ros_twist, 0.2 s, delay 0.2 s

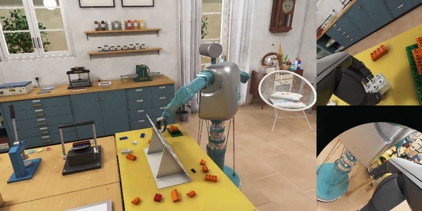R 102 -398 290, 1 0 -100, 0 100 0, 96, tips 15 -12 123, 21 106 124, 4 106 125. L 347 362 63, 0 1 -100, -97 24 0, 27, tips 15 -26 124, 21 -68 125, 4 -68 125. Base. Camera -360 1590 756, 48 -81 -33, -87 -50 -5

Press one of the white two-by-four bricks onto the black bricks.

right_twist: {linear: {x: 0.000, y: 0.000, z: 0.000}, angular: {x: 0.00, y: 0.00, z: 0.00}}
right_gripper: {position: 0.096}
right_thumb: {thumb_x: 0.000, thumb_y: 0.000, thumb_z: 0.000}
right_index: {index_x: 0.000, index_y: 0.000, index_z: 0.000}
right_middle: {middle_x: 0.000, middle_y: 0.000, middle_z: 0.000}
left_twist: {linear: {x: -0.134, y: -0.156, z: -0.004}, angular: {x: -0.03, y: -0.02, z: -1.00}}
left_gripper: {position: 0.012}
left_thumb: {thumb_x: 0.000, thumb_y: 0.000, thumb_z: 0.000}
left_index: {index_x: 0.000, index_y: 0.000, index_z: 0.000}
left_middle: {middle_x: 0.000, middle_y: 0.000, middle_z: 0.000}
cmd_vel: {linear: {x: 0.000, y: 0.000}, angular: {z: 0.00}}
